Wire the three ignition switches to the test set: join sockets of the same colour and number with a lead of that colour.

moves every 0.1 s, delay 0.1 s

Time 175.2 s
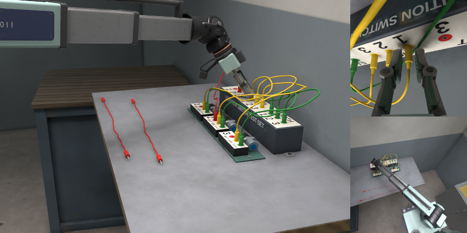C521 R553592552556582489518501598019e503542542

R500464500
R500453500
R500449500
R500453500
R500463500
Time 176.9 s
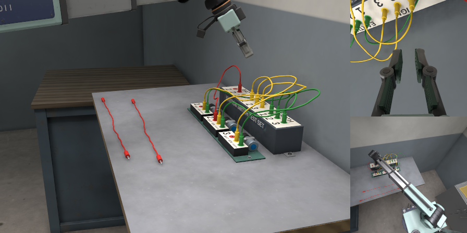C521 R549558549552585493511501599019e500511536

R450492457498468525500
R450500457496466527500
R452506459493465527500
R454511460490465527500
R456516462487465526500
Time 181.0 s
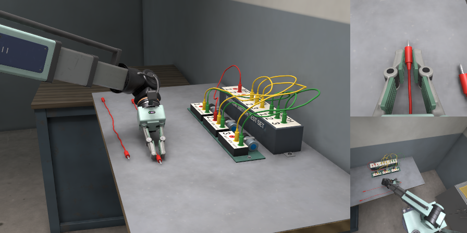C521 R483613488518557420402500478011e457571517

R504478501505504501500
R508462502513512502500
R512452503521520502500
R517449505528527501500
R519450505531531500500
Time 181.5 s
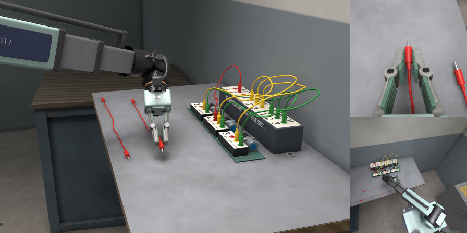C521 R486602488506569428400501492011e463559514

R522454507533533497500
R525459508533534494500
R529466510533534490500
R532473511533534487500
R535482513531534484500
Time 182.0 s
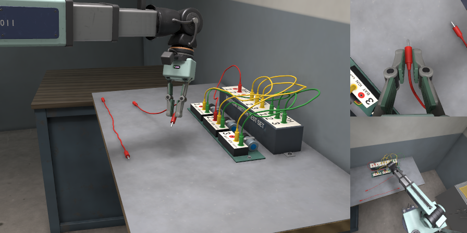C521 R496585492488594468407501538011e481531498

R537489514530534481500
R538495515528534478500
R539500516526534476500
R540505517523534473500
R541510518521534471500
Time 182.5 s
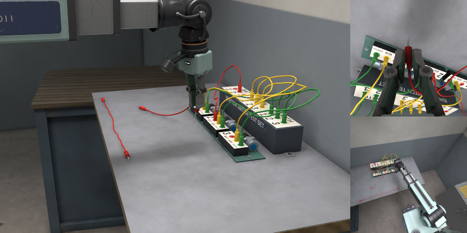C521 R511582497510599509435500576011e483524482

R542517519517533470500
R542523518514530471500
R538531516509522477500
R532536513506514485500
R523535508
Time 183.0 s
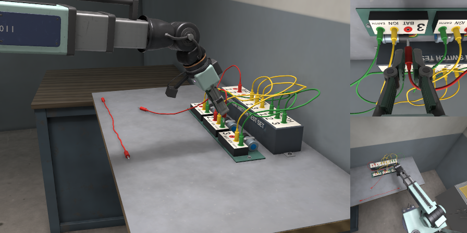C521 R527590504550585516471499596011e477536483

R514529505501503496500
R507518502
R502510501
hold
hold
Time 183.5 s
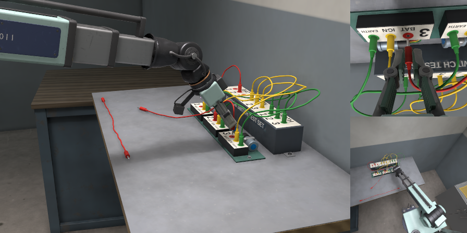C521 R532599506555582516475499597011e479547485

hold
R500500500
R500501500
R500504500
R500507500
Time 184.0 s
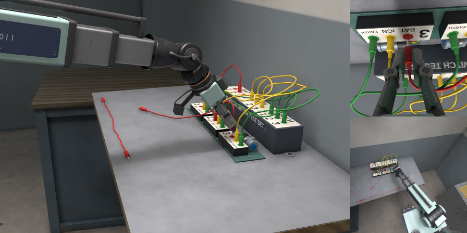C521 R532599506555582515475499597011e479547485

R500509501
R500508501
hold
hold
hold
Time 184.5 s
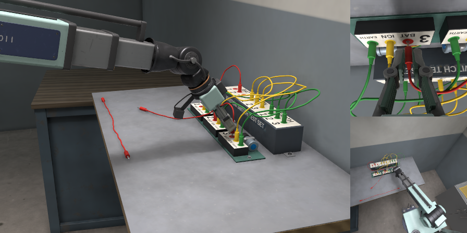C521 R532601506555582515475499597011e479549486

R500509500
R500515500
R501520500
R501519500
R501519500500500502500
R501514500
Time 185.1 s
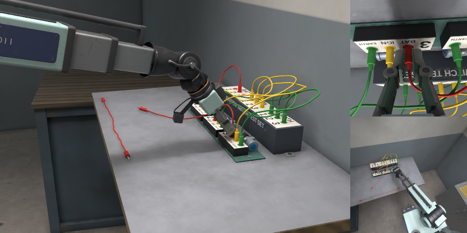C521 R532604506557581516475499597011e479552485

R501508500
R501502500
R501499500
R501497500
hold
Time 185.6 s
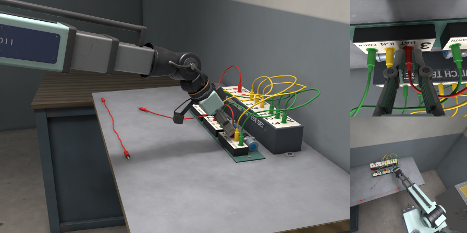C521 R532604506556581516474498597011e479552485

hold
hold
R500498500500500499510
R500499500500500499508
hold
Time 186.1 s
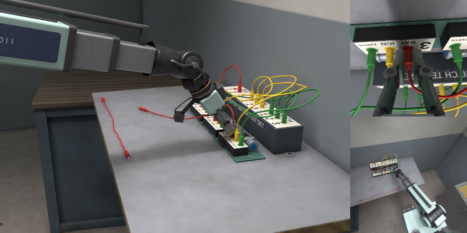C521 R532604506554583516475498597011e480551485

hold
hold
hold
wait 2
R496489499
R491475498500500501500
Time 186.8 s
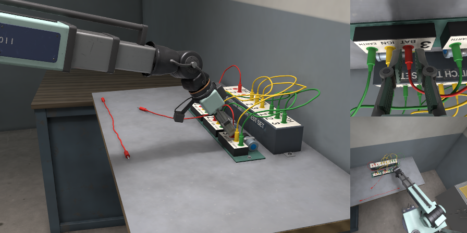C521 R532604506555582516475498597019e480551485

R481457495499502503500
R471445495499504506500
R461442502497508513500
R454445514497513519500
R453459532496517525500
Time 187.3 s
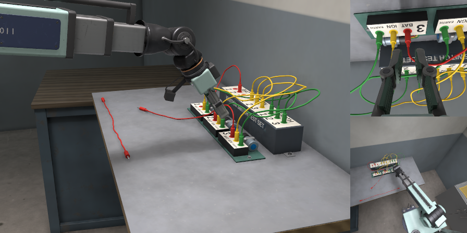C521 R524588505550585513478498598019e474536485

R453473547497519529500
R457486557498520532500
R460494563500521534500
R462499564502522535500
R463501565504522535500
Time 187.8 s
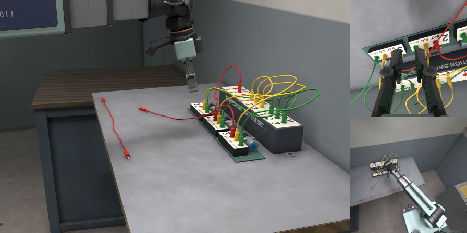C521 R506577522516599501504498600019e477521506

R464503564506522535500
R464503563508522535500
R464504563511523535500
R464505563513522534500
R464511563515522532500
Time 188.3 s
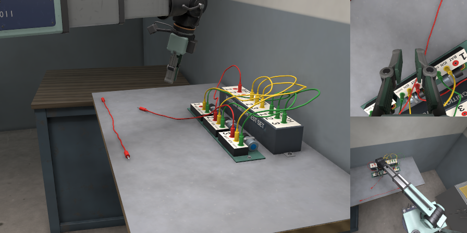C521 R491578547471595511535499594019e488523524

R465520561516521530500
R469535553517521527500
R474549543517519525500
R484556528515517520500
R492556515513514516500
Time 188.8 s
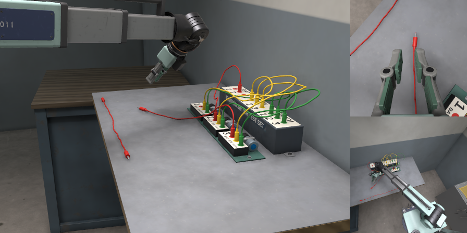C521 R477587569445572541559500580019e490542529

R498547506509509510500
R500536501506506506500
R500521501
R500511500
hold
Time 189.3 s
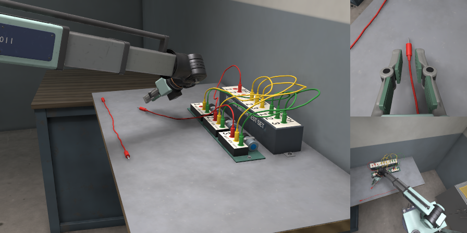C521 R475604573441557557569500572019e491564525

hold
hold
hold
R493509507
R487518513500499500500
R484524515
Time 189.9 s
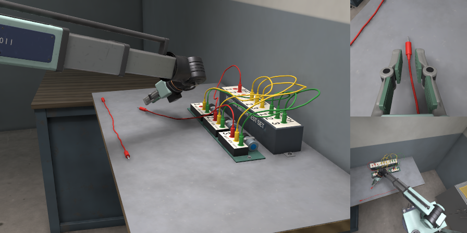C521 R475605573441557557570500572019e490566525

R487524513
R492517507
R496510504
hold
R500502501499500500491
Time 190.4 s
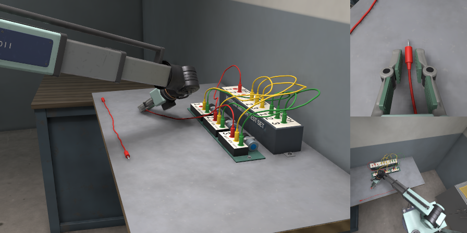C521 R470613578441557557569500572019e487573529

R500502501499500500491
R500502501500500500491
R499502500500500500485
hold
hold
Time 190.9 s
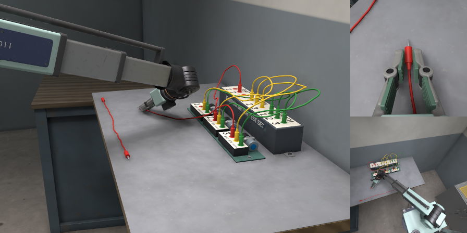C521 R471613578441557557569500572011e487573530

hold
hold
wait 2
R501489500499499499500
R504475499497499498500
R513455497494497494500
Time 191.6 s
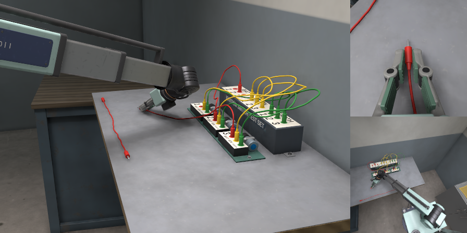C521 R471613578441557557569500572011e487573530

R522440494490495489500
R530430493487492485500
R535426492484491481500
R537425492483490479500
R538426492482489477500
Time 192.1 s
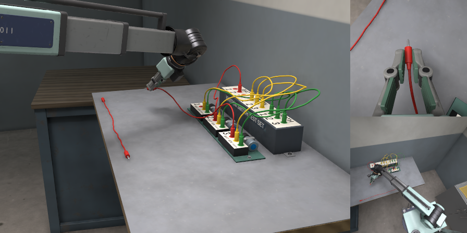C521 R479591576447572544563500577011e491545534

R541428492482489475500
R545431493483489473500
R550437494483488472500
R556444496484488471500
R563454499484488470500
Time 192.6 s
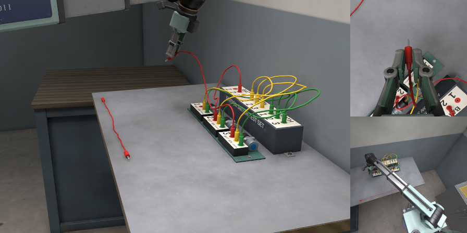C521 R496562573472594517551499586011e494510546

R569464501485488470500
R573475503487488469500
R576485504488488469500
R578498504489488470500
R576512503490488471500
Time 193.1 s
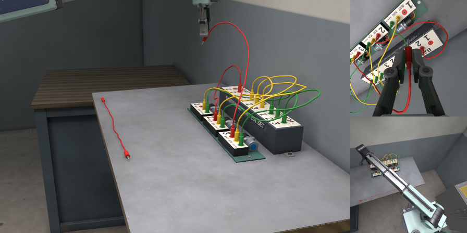C521 R523548573511599497536499593011e499495557

R564535500492489472500
R547556496493489474500
R528571491495491478500
R515578486497493483500
R508573482498495489500
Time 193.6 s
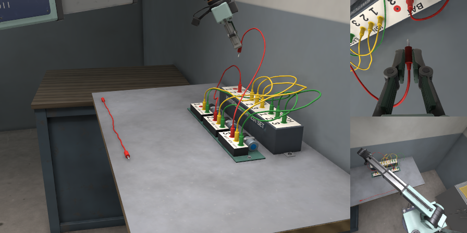C521 R546561573547588490522500598011e502512560

R506563480
R504547483500499498500
R502534488
R501521494
hold
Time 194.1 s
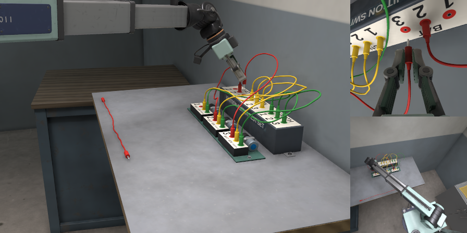C521 R549584566556582491518499598011e500535554

hold
hold
hold
hold
R500502500
R500503500
